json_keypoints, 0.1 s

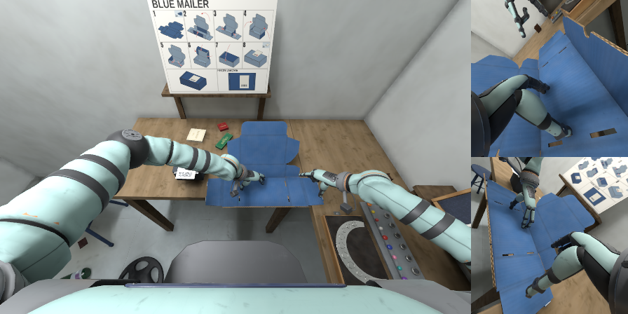R 368 -281 95, 12 14 -98, 76 62 18, 61, tips 13 -11 103, 13 89 104, 5 37 63. L 406 -71 13, 1 -2 -100, -32 95 -2, 81, tips 14 7 103, 18 -88 105, 4 -89 105. Base. Head 0 52. Camera 80 -2 660, 59 0 -80, 0 -100 0
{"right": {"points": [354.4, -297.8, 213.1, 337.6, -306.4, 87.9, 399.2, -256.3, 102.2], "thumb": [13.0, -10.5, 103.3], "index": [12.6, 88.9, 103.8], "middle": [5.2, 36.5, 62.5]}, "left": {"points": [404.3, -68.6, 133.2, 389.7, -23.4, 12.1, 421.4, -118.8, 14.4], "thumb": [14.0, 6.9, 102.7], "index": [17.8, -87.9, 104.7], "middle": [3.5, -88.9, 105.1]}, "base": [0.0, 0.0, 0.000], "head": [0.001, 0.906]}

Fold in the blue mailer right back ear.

{"right": {"points": [393.9, -341.3, 212.5, 366.0, -357.2, 90.0, 419.7, -296.9, 96.7], "thumb": [12.5, -10.2, 103.4], "index": [12.6, 89.0, 104.3], "middle": [5.4, 36.6, 62.9]}, "left": {"points": [402.8, -68.8, 125.4, 388.6, -26.7, 5.5, 416.3, -110.3, 5.2], "thumb": [14.6, 6.4, 103.6], "index": [18.1, -89.4, 103.8], "middle": [4.7, -78.8, 107.2]}}
